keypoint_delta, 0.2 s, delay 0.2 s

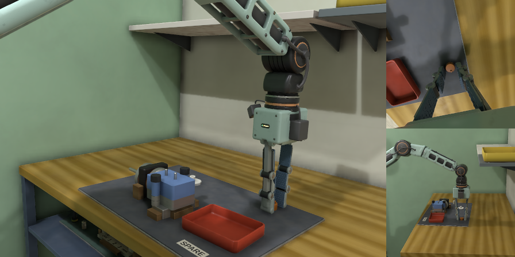R 170 260 638, 0 100 -1, 74 0 68, 30. Base. Camera 288, 1 19 98, 100 -3 0

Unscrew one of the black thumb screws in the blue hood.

R485452502499500501501499498
